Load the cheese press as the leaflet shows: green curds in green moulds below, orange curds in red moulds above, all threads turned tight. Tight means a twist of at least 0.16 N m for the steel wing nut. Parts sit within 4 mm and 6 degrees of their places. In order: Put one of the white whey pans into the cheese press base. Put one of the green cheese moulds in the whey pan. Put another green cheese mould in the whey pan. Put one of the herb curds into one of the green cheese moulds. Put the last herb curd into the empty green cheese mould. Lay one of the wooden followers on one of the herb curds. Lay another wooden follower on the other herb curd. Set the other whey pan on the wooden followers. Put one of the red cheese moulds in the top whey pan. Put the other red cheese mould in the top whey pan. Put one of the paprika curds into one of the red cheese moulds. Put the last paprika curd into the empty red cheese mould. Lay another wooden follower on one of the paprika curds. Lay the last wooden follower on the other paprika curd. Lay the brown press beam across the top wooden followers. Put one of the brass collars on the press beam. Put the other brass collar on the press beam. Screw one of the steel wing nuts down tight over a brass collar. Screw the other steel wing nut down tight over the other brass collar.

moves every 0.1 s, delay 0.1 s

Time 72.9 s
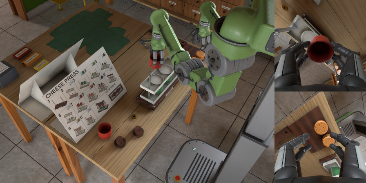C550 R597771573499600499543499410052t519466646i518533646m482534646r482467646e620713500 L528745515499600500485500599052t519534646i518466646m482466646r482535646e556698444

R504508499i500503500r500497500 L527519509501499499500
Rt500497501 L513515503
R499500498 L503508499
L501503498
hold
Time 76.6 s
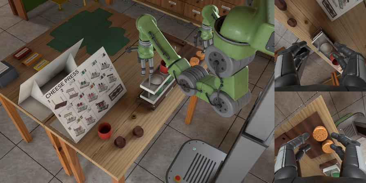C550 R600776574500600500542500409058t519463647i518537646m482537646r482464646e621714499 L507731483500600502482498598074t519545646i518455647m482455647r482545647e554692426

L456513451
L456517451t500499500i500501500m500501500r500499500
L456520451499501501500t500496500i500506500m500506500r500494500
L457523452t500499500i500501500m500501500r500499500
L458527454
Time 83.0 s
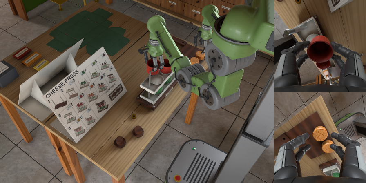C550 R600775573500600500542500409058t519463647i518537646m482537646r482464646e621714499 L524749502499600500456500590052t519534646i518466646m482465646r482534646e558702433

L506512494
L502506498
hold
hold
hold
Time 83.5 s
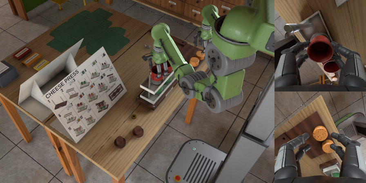C550 R599776574500600500542500409058t519463647i518537646m482537646r482464646e621714499 L526754500500600500458500591052t519534646i518466646m482465646r482534646e559704431

hold
L500499498
hold
L499499498
hold
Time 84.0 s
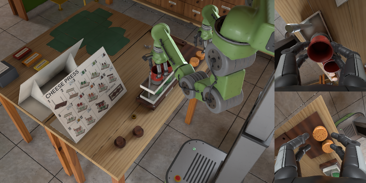C550 R599775574500600500542500409058t519463647i518537646m482537646r482464646e621714499 L526754500500600500458500591052t519534646i518466646m482465646r482534646e559703431

hold
hold
R500507499 L500505498t500481495i500527492m500529492r500472492
R500515499 L499511498t500484497i500523495m500524494r500476494
R500522499 L500514498501500499500t500487497i500520495m500521495r500480495
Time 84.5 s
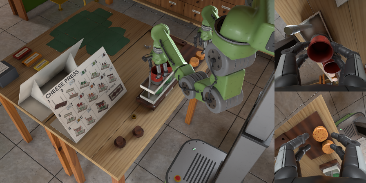C550 R599779573500600500542500409058t519463647i518537646m482537646r482464646e621715499 L526756500500600500458500591052t519534646i518466646m482465646r482535646e559704431

R500524499t500503500i500497500m500497500r500503500 L500512499t499491498i500514497m500515497r500485497
R501522499t500509500i500492500m500492500r500508500 L500507499t500497499i500505499m500505499r500495499
R501516499t500512500i500488500m500488500r500512500 L500502499t500500499i500499500m500499500r500500501
R500509498t500511500i500488500m500488500r500511500 Lt500501500i500499500m500499500r500501500
Rt500503499i500496499m500496499r500504499 L501499498t500501500i500499500m500499500r500501500
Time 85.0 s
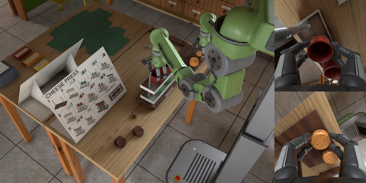C550 R599789574500600500542500409042t519472647i518530647m482529647r482471647e621716500 L526760500501600500458500591056t519536646i518464646m482463646r482537647e559706430

Rt500505498i500491498m500493498r500507498 L501492499t500502500i500498500m500498500r500502499
Rt500508496i500487496m500488496r500512496 L500483499t500505500i500494500m500495500r500505500
Rt500508497i500488497m500489497r500512497 L499467497t500510500i500489500m500490500r500510500
R500499499 L498454493499501500500t500503500i500496500m500497500r500502500
R500492499r500510498 L492450485499503500500t499502500i500497500m500497500r500502500
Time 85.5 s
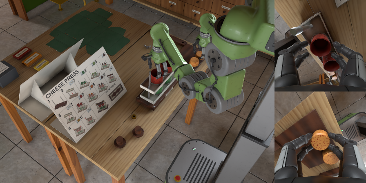C550 R599789574500600500542500409039t519473646i518528646m482527646r482473646e621717500 L525747499501600501459500591072t519544646i518456646m482456646r482544646e559701431

R500482499 L483454474500506500500t499497501i500502500m500503500r500497500
R495466497 L472468461500508500500t499496500i500506500m500506500r500494500
R488454494 L464483451499510500500t500497500i500503500m500503500r500498500
R476447491 L462499446499512500500t500498500i500503500m500503500r500497500
R466448488 L463510445499514500500t500494500i500508500m500508500r500492500
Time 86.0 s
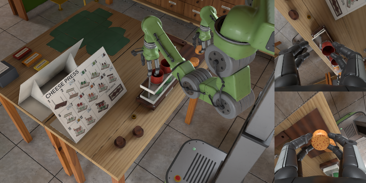C550 R594771572500600501542501409039t519473646i518528646m482527646r482473646e620713499 L511733479501600501474499596064t518540646i518460646m482460646r482540646e558693421

R457453486499499500500 L466520445499515500500t500500501i500501500m500501500r500499500
R450458484 L469526446499515501500t500496500i500506500m500506500r500494500
R447464481 L473532447499515501500i500502500m500502500r500498500
R445467479 L476535447499515501500i500503500m500503500r500497500
R445470476499499501500 L478538447499515501500t500494499i500508499m500508499r500492499
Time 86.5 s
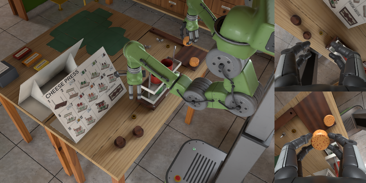C550 R571752564501600501542500409039t519473646i518528646m482527646r482473646e615706502 L496745454501600501498499600054t518535646i518466646m482466646r482534646e559696413

R445471473 L481540448500514501500t500496500i500504500m500504500r500496500
R447474468500499501500 L483542449500514501500t500496500
R449476463 L484542451499514502500t500497500i500504500m500504500r500496500
R453481457 L486541454499513502500t500499500i500500501m500500501r500500501
R458484451 L489537460500512501500t500498500i500504500m500504500r500496500
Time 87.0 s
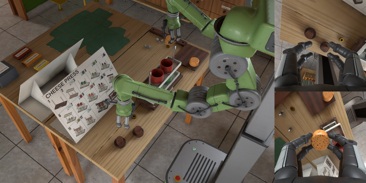C550 R540737545500600501544501410039t519473646i518528646m482527646r482473646e602695503 L485769425501600500526500597042t518530646i518472646m482472646r482528646e560703408

R465490445 L492526471500509501500t500500501i500498500m500498500r500502500
R471495441499501501500 L496516482500505501500
R480503438 L499507491499502501500i500498500
R487511438499501500500 L500502496
R495520444499501500500
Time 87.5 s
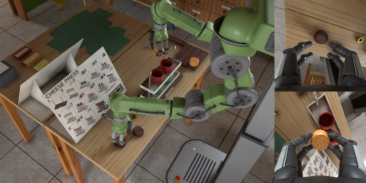C550 R527736517500600501543501410039t519473646i518528646m482527646r482473646e599692497 L483777416500600500535500594044t518530647i518470646m482470646r482530646e559705407

R501524454
R503523470
R502517486
R502509496
R502503499
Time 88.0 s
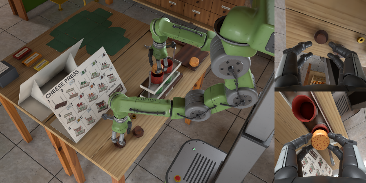C550 R526746500500600501542500409039t519473646i518528646m482527646r482473646e602696491 L483777416500600500535500594044t518530647i518470646m482470646r482530646e559705407

hold
R501500500
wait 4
R502499501 L502499501
R503499501 L503499502
hold
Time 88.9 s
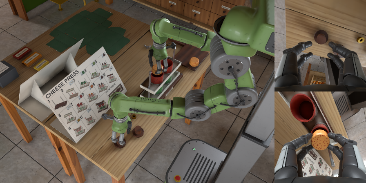C550 R526747500500600500542500409039t519473646i518528646m482527646r482473646e602696491 L483778416500600500535500594044t518530647i518470646m482470646r482530646e559705407

L501499500
hold
hold
R500505500
R501511500
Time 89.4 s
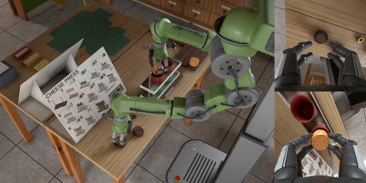C550 R526747500500600500542500409039t519473646i518528646m482527646r482473646e602696491 L483777416500600500535500594044t518530647i518470646m482470646r482530646e559705407

R501513500
R501511500t500505499i500492498m500493498r500507498
R501507500t500502500i500497500m500498500r500502500
Rt500499500i500501500m500501500r500499500
Rt500499500r500499500
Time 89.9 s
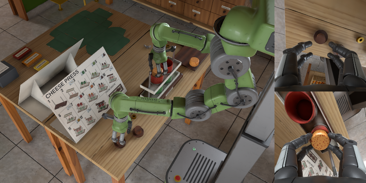C550 R526753500500600500542500409042t519471646i518529646m482528646r482472646e602699491 L483777416500600500535500594044t518530647i518470646m482470646r482530646e559705407

Rt500498500i500502500m500502500r500498500
Rt500498500i500502500m500502500r500498500
Rt500494500i500506500m500506500r500494500
Rt500493500i500507500m500507500r500493500
R502499500
R501493500i500503500
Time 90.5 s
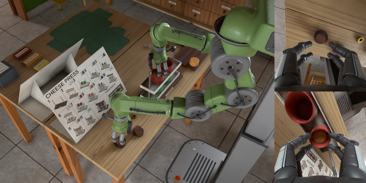C550 R526753500500600500542500409054t519465646i518535646m482534646r482466646e603699491 L483777416500600500535500594044t518530647i518470646m482470646r482530646e559705407

R501486503
R499478516m500501501r500499501
R498474532500501500500
R497476547
R498481557500502500500
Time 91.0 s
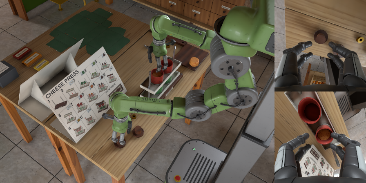C550 R525744507500600500542500409057t519463646i518537646m482537647r482463647e600695493 L483777416500600500535500594044t518530647i518470646m482470646r482530646e559705407

R502488562
R508493563e491500522
R519501561501501500500e498506521 Le500498500
R528508556
R539514546
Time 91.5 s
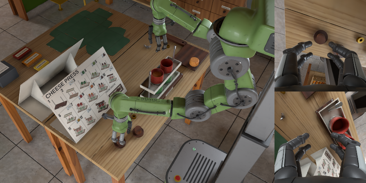C550 R529740542500600499539499408058t519463646i518537646m482537647r482463647e596694506 L483777417500600500535500594044t518530647i518470646m482470646r482530646e559705407

R548520536
R554524526
R556527519
R558528513501499499500
R558529508
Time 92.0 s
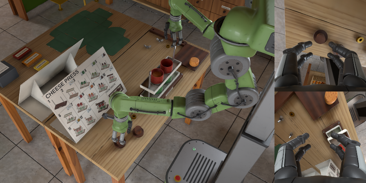C550 R556752558499600500539500408058t519463646i518537646m482537647r482463647e611703503 L483777417500600500535500594044t518530647i518470646m482470646r482530646e559705407

R557531503500499500500
R555532500500499500500
R548533497
R540532496501499499500
R525526497
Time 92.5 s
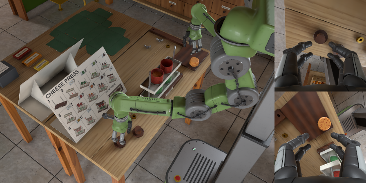C550 R582767559499600499541500409058t519463646i518537646m482537647r482463647e621710493 L483777417500600500535500594044t518530647i518470646m482470646r482530646e559705407

R511517498
R504509499
hold
hold
hold
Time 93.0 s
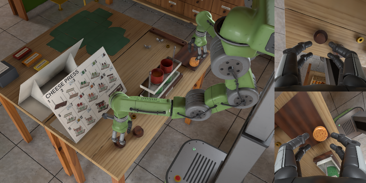C550 R589776559500600500542500409058t519463646i518537646m482537647r482463647e623712490 L483777417500600500535500594044t518530647i518470646m482470646r482530646e559705407

hold
hold
R500500499
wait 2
R501499499
hold
R501500499
R500507499
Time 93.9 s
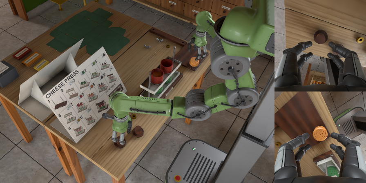C550 R588775559500600500542500409058t519463646i518537646m482537647r482463647e624712490 L483777417500600500535500594044t518530647i518470646m482470646r482530646e559705407

R500515499
R501522500
R501526500t500502501i500497501m500497500r500503500
R501523499t500508501i500492501m500491500r500509500
R501516499t500512501i500488501m500488500r500512500
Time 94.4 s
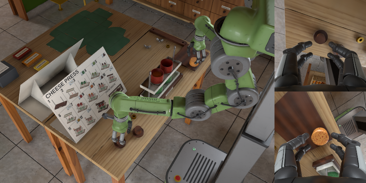C550 R588786559500600500542500409056t519464647i518536647m482536647r482464647e623715490 L483777417500600500535500594044t518530647i518470646m482470646r482530646e559705407

R501508499t499512500i500489500m500489500r500511500
R501503499t499503499i500495499m500495499r500505499
Rt500504498i500490497m500491497r500509497
Rt500507497i500486496m500487496r500512496
Ri500487496
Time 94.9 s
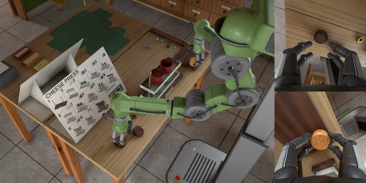C550 R588789558500600500541500409041t519471647i518528647m482528646r482472647e623715490 L483777416500600500535500594044t518530647i518470646m482470646r482530646e559705407

R500500499t500508498i500489497m500490497
R500494499
R498485499
R489473500500501500500
R479464500
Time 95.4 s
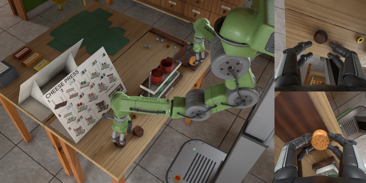C550 R586783558500600501541500409039t519472646i518527646m482526646r482473646e623714490 L483777417500600500535500594044t518530647i518470646m482470646r482530646e559705407

R465460500500502500500
R454461500499503500500
R448463500499503500500
R446465499500503500500
R446465497500503501500
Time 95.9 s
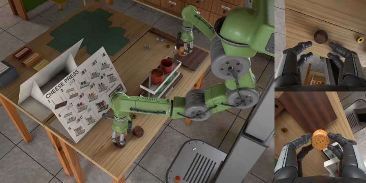C550 R562764558501600501537500407039t519472646i518527646m482526646r482473646e613707501 L483777417500600500535500594044t518530647i518470646m482470646r482530646e559705407

R448464494499503501500
R452462487
R456462479500501501500
R466466469500500501500
R477472460500499500500
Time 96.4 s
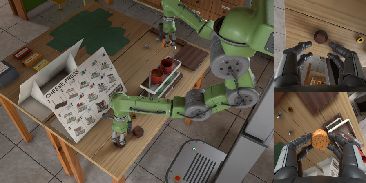C550 R538745549500600501534501406039t519472646i518527646m482526646r482473646e600697506 L483777417500600500535500594044t518530647i518470646m482470646r482530646e559705407

R491485451499497500500
R503497447499496500500e515503479
R512508449499495500500
R515513456499496500500
R512514470499497500500
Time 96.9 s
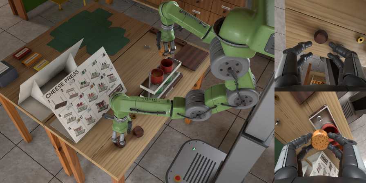C550 R537743526500600501540501408039t519472646i518527646m482526646r482473646e605697497 L483777416500600500535500594044t518530647i518470646m482470646r482530646e559705407

R508512483499498500500
R504507493
R502502498
hold
hold
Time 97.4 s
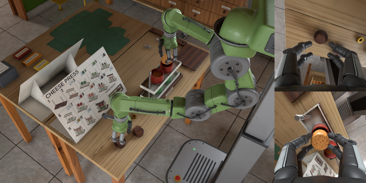C550 R540747519500600500542500409039t519472646i518527646m482526646r482473646e611699494 L483777417500600500535500594044t518530647i518470646m482470646r482530646e559705407

hold
hold
hold
R501500500
hold
hold
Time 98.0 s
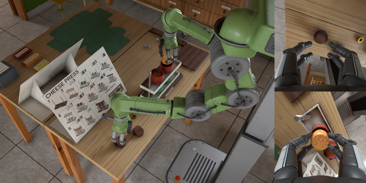C550 R540747519500600500542500409039t519472646i518527646m482526646r482473646e611700493 L483777417500600500535500594044t518530647i518470646m482470646r482530646e559705407

R502499500
hold
hold
hold
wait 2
R501505500 L501507500
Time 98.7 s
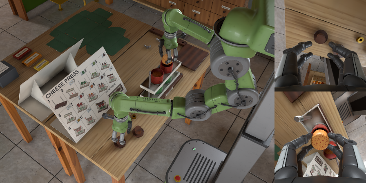C550 R540747519500600500542500409039t519472646i518527646m482526646r482473646e611700493 L483777417500600500535500594044t518530647i518470646m482470646r482530646e559705407

R501511500 L501516500
R501513500 L502522500
R501511500t500505499i500492498m500493499r500508498 L501525500t500496499i500502500m500502500r500498500
R501506500t500502500i500497500m500498500r500503500 L501522500t500494499i500508500m500508500r500492500
R501502499t500499500i500501500m500501500r500499500 L501516500t500495500i500510500m500511500r500489500
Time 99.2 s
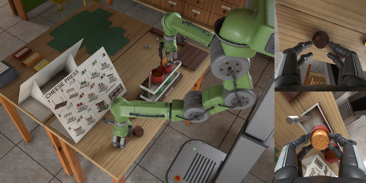C550 R540753519500600500541500409039t519472646i518527646m482527646r482473646e612702493 L483789417501600500535500594039t518527646i518472646m482472646r482528646e557708407

R501500500t500499500i500501500m500501500r500499500 L501509500t500496500i500505500m500506500r500495500
Rt500498500i500502500m500502500r500498500 Lt500496500i500505500m500504500r500495500
Rt500498500i500502500m500502500r500498500 Lt500498499i500503499r500498499
Rt500494500i500506500m500506500r500494500 Lt500495499i500508498m500506498r500493498
Rt500493500i500507500m500508500r500492500 L501500500t500494498i500510497m500508497r500492497
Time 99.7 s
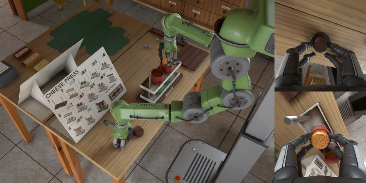C550 R540753519500600500542500409046t519468647i518531646m482530646r482469646e612702493 L483791417500600500535500594031t518524646i518477647m482480646r482519646e557709407

R501498500r500494500 Lt500493498i500510497m500508498r500493498
R501493500 Li500510497r500495499
R501487503500502500500 L501498500
R499479514500509500500 L501492500
R497475528500518500500t500501500i500499500m500499500r500501500 L501484500
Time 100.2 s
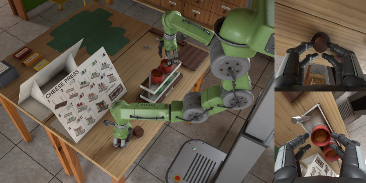C550 R540748522500600500536500407058t519463647i518537646m482537646r482464646e611700494 L483790417500600500535500594029t518523646i518478646m482488644r482512644e558709407

R497480544500526500500t500505499i500493499m500493499r500506499 L501469503500501500500
R500490555500531500500t500502500i500498500m500498500r500501500 L501456508500502500500
R506502560500532500500t500503500i500495500m500496500r500505500 L502448519500503500500
R513513559501530500500t500500501i500500501m500500501r500500501 L504447530500505500500
R522519555501525501500i500501500m500501500r500499500 L506453542500507499500
